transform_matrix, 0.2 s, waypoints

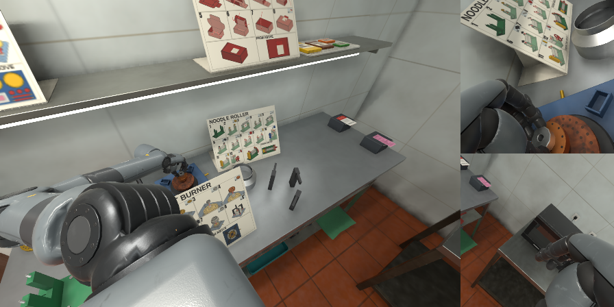R 510 -329 586, 0 0 -100, 100 0 0, 96, tips 17 -13 122, 29 106 123, 6 107 125, -18 107 121. L 227 667 118, -1 0 -100, -93 -37 1, 18, tips 15 -31 123, 25 -68 125, 6 -63 123, -13 -42 57. Base. Head 54 43. Camera 98 69 767, 43 60 -68, 81 -58 0
right matrix: -0.001 1.000 0.000 0.510 1.000 0.001 -0.001 -0.329 -0.001 0.000 -1.000 0.586; gripper: 0.096; thumb: 0.017 -0.013 0.122; index: 0.029 0.106 0.123; middle: 0.006 0.107 0.125; ring: -0.018 0.107 0.121
left matrix: 0.374 -0.928 -0.007 0.227 -0.928 -0.374 0.004 0.667 -0.006 0.005 -1.000 0.118; gripper: 0.018; thumb: 0.015 -0.031 0.123; index: 0.025 -0.068 0.125; middle: 0.006 -0.063 0.123; ring: -0.013 -0.042 0.057
base: 0.000 0.000 0.000
head: 0.951 0.749

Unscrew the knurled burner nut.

right matrix: -0.001 1.000 0.000 0.510 1.000 0.001 0.000 -0.330 0.000 0.000 -1.000 0.586
left matrix: 0.324 -0.946 -0.014 0.227 -0.946 -0.325 0.009 0.664 -0.013 0.010 -1.000 0.117; gripper: 0.020; thumb: 0.015 -0.030 0.123; middle: 0.006 -0.064 0.123; ring: -0.013 -0.041 0.058
